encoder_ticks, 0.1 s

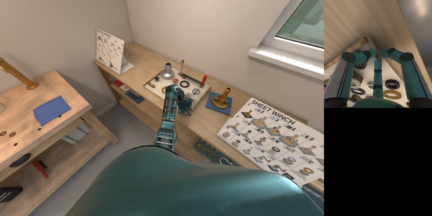R joints 29 31 82 -48 -103 -97, 458 -321 31, 7 -17 -98, 58 81 -10, 13, tips 0 -15 152, 13 7 151, -13 7 151. Torso joints 621. Base. Camera 97 -24 704, 53 -19 -83, -33 -94 0
2380,2402,2978,1503,870,949,13,0,-15,152,13,7,151,-13,7,151,621,0,0,2048

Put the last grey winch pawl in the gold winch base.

2379,2402,2978,1502,870,949,0,0,-8,149,16,9,152,-4,2,147,621,0,0,2048
